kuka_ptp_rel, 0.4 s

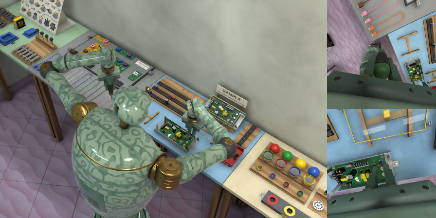R joints 89 22 -89 92 -134 106 -143, 500 -70 73, 0 0 -100, 0 -100 0, 17. L joints 153 83 -122 131 154 -127 146, 338 358 257, 0 -1 -100, 79 -61 0, 29. Torso joints 278. Base. Camera -539 -695 1602, 52 41 -75, 64 -77 2

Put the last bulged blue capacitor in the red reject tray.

R: PTP_REL {A1 -1.01, A2 -0.65, A3 -0.43, A4 -0.67, A5 -0.51, A6 -1.02, A7 0.60}
L: PTP_REL {A1 -0.01, A2 0.10, A3 -0.01, A4 -0.04, A5 -0.02, A6 -0.06, A7 -0.07}
L: GRIP(19.1)
